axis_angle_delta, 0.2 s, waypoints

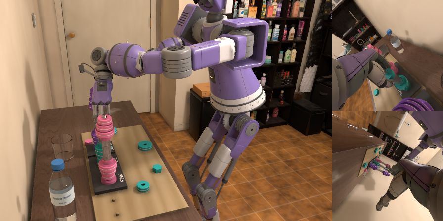R 329 -352 204, 94 30 -15, -30 95 0, 96, tips 15 -12 123, 21 106 124, 4 106 125, -13 107 122. L 580 194 210, 0 -1 -100, -21 -98 1, 36, tips 15 -21 125, 23 -72 126, 7 -72 126, -10 -40 66. Base. Camera 666 1133 677, -30 -85 -42, -95 32 3

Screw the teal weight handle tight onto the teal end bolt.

right position: 0.0 0.0 0.0; rotation: 0.35 -0.71 0.61 0.1; thumb: 0.0 0.0 0.0; ring: 0.0 0.0 0.0
left position: -0.1 -0.1 0.1; rotation: 0.06 0.02 1.00 7.5; gripper: 1.5; thumb: 0.0 -1.2 0.0; index: 0.0 1.2 0.0; middle: 0.0 1.1 0.0; ring: 0.0 0.0 0.0
base: 0.0 0.0 0.0
